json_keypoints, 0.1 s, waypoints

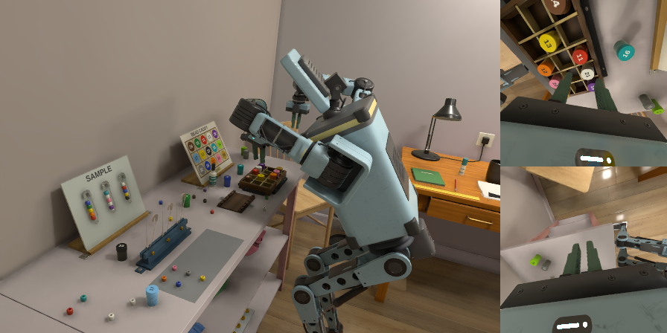R 380 -424 182, 1 -1 -100, -100 2 -1, 13. L 444 -95 95, -10 -13 -99, 82 -57 -1, 42. Base. Camera -43 1348 677, 32 -87 -38, -92 -37 8
{"right": {"points": [379.1, -423.4, 302.3, 396.1, -424.3, 182.4, 363.4, -423.8, 182.3]}, "left": {"points": [456.3, -80.1, 213.8, 469.9, -113.3, 95.1, 419.0, -77.4, 95.6]}, "base": [0.0, 0.0, 0.000]}

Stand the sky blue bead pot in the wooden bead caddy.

{"right": {"points": [377.9, -422.8, 302.6, 395.2, -423.6, 182.7, 362.5, -423.3, 182.5]}, "left": {"points": [454.2, 14.3, 216.5, 467.2, -19.9, 98.0, 416.2, 15.9, 98.5]}, "base": [0.0, -0.5, 0.000]}
